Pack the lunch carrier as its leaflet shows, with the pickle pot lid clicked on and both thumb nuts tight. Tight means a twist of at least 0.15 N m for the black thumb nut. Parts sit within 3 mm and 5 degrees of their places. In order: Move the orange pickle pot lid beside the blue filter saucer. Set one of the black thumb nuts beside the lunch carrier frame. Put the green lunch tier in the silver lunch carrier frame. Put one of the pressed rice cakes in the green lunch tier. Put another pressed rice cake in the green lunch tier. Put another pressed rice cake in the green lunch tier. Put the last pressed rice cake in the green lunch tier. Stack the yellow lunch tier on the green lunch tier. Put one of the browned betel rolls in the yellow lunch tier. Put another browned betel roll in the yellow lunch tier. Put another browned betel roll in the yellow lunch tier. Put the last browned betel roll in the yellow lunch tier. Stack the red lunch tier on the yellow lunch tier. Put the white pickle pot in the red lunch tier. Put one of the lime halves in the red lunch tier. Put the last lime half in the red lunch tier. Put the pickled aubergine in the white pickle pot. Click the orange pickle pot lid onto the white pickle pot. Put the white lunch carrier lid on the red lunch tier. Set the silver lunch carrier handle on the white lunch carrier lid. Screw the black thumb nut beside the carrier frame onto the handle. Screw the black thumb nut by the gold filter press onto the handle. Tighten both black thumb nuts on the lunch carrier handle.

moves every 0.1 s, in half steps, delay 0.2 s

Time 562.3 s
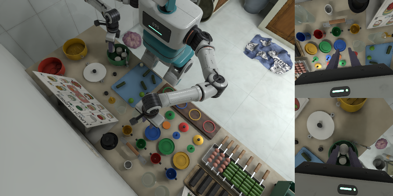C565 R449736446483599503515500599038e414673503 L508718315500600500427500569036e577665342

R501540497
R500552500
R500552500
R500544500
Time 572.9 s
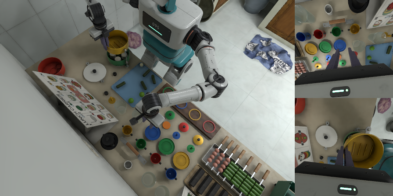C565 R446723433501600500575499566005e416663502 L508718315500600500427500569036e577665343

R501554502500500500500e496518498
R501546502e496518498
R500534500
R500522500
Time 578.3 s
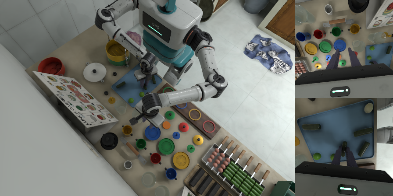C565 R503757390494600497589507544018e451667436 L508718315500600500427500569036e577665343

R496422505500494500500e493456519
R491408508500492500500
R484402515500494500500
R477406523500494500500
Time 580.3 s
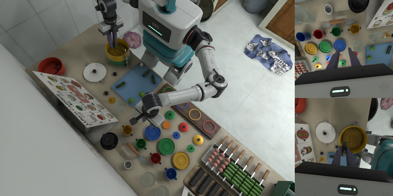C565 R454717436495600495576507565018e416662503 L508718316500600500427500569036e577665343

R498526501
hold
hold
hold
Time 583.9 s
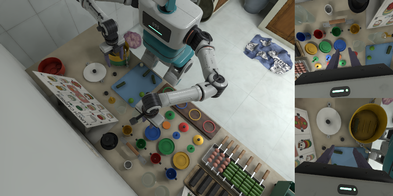C565 R461725406498600499579502562078e423661470 L508718315500600500427500569036e577665343

R519576435499506498500
R512588456499504498500
R505578478499504498500
R502558492
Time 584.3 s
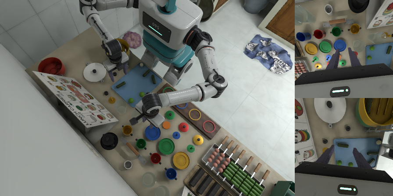C565 R466740391499600501581500559078e429669456 L508718315500600500427500569036e577665343

R499530498
hold
hold
hold
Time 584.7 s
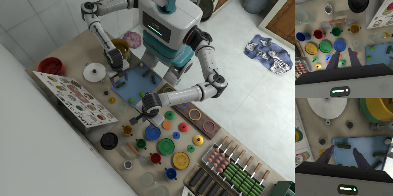C565 R466748390500600500582500558078e429673455 L508718315500600500427500569036e577665343

hold
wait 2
R501524502e501506497
R501544502500498500500e499514498
R502544499
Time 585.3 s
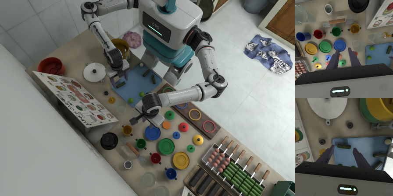C565 R466750390500600500582500557078e429674455 L508718315500600500427500569036e577665343

R502530499
R500516500
hold
hold
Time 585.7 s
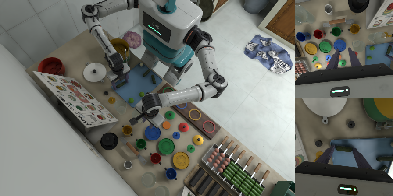C565 R466757390500600500581500558078e429677454 L508718315500600500427500569036e577665343

R500500500500500500482
hold
hold
hold
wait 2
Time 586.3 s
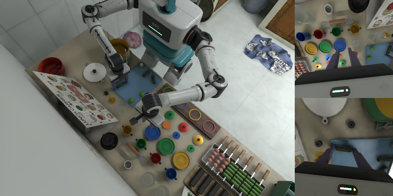C565 R466757390500600500581500558065e429677454 L508718315500600500427500569036e577665343

hold
hold
R500480500500506500500
R499458503500514500500
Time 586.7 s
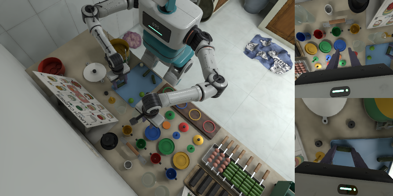C565 R466757390500600500581500558062e429677454 L508718315500600500427500569036e577665343

R499444506500522500500
R500440507500530500500
R497438514500536500500e497460517
R497440521500538500500
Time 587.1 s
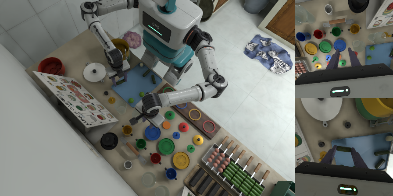C565 R466746391500600500590500544061e428671456 L508718315500600500427500569036e577665343

R496444527502536499500
R493448533502536499500
R493454540500536500500
R492460546500536500500
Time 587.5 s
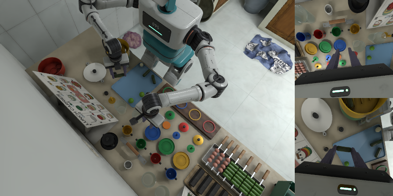C565 R465733397500600500599500517061e427664462 L508718315500600500427500569036e577665343

R491464552502536499500
R492470553502536499500e488474547
R491476556502536499500
R489480560502536499500
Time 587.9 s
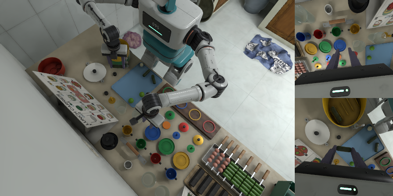C565 R463725408500600499599500489061e423658472 L508718315500600500427500569036e577665343

R489484560500534500500
R489486560501534502500
R490490562503536501500
R489494563502536499500
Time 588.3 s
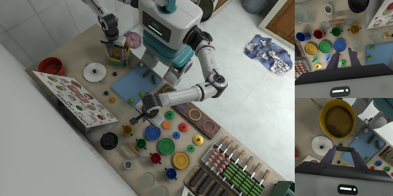C565 R461721421500600499593500462061e420656485 L508718315500600500427500569036e577665342

R489496563502536499500
R490498562502536499500e496498563
R491504559502534499500e499500563
R492512553502532499500
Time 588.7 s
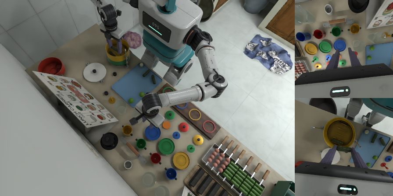C565 R458720435500600499578500438061e418656499 L508718315500600500427500569036e577665342

R493522533501522502500
R497530514501510502500
R499520503502504499500
hold
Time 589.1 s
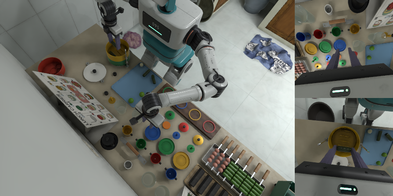C565 R457725443499600500567500425061e418658507 L508718315500600500427500569036e577665343

R500500500
hold
hold
hold
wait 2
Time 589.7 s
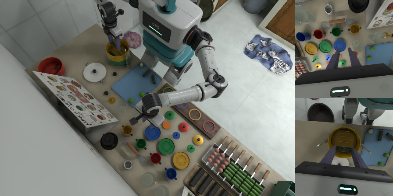C565 R457726443500600500566500425061e418659507 L508718315500600500427500569036e577665343

R500520500
R500540500
R500552500
R500554500
R501544502
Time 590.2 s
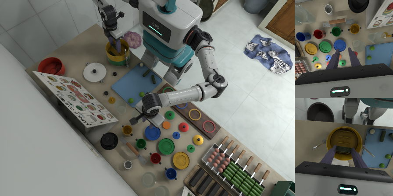C565 R457733443500600500566500425061e416662506 L508718315500600500427500569036e577665343

R500532500
R500522500
R500516500
R500510500
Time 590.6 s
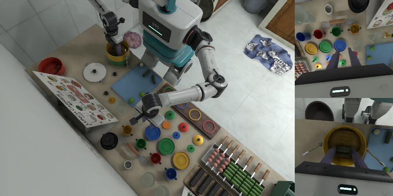C565 R457741443500600500566500425061e415665505 L508718315500600500427500569036e577665343

R500504500500500500509
hold
hold
hold
